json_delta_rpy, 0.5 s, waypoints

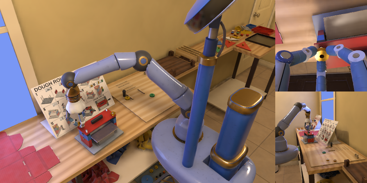R 407 431 143, -1 0 -100, -56 -83 1, 20, tips 0 -17 146, 16 9 146, -15 9 146. Base. Camera -398 739 909, 62 -53 -58, -65 -76 -1

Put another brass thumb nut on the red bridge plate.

{"arm": {"position": {"x": 0.3, "y": 0.3, "z": -2.9}, "rotation": {"roll": 0.0, "pitch": -0.4, "yaw": 0.0}, "grip": 0.04, "thumb": {"thumb_x": 0.0, "thumb_y": 7.8, "thumb_z": -3.2}, "index": {"index_x": -10.7, "index_y": -6.1, "index_z": -5.2}, "middle": {"middle_x": 10.7, "middle_y": -5.2, "middle_z": -4.9}}, "base": {"forward": 0.0, "left": 0.2, "turn_left": 0.0}}
